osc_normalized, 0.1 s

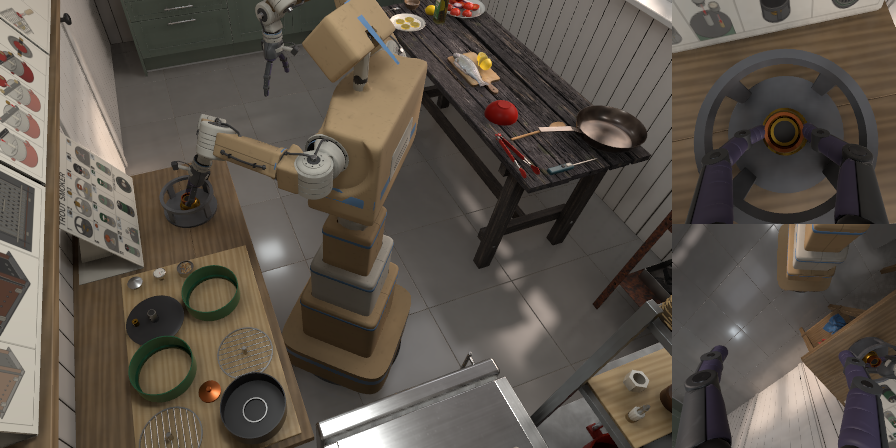R 371 -176 1237, 0 0 -100, 0 100 0, 126, tips 0 -74 146, 0 74 147. L 540 198 959, 38 25 -89, 54 -84 -1, 38, tips 0 28 145, 0 -27 146. Base. Camera -332 1029 2148, 24 -60 -77, -92 -39 2

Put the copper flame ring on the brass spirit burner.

[0.000, 0.000, 0.000, 0.000, 0.000, 0.000, -1.00, 0.000, 0.000, 0.000, 0.000, 0.000, 0.000, -0.001, -0.001, 0.004, 0.000, 0.000, 0.000, 0.61, 0.000, 0.037, 0.006, 0.000, -0.056, 0.013, 0.000, 0.000, 0.000]
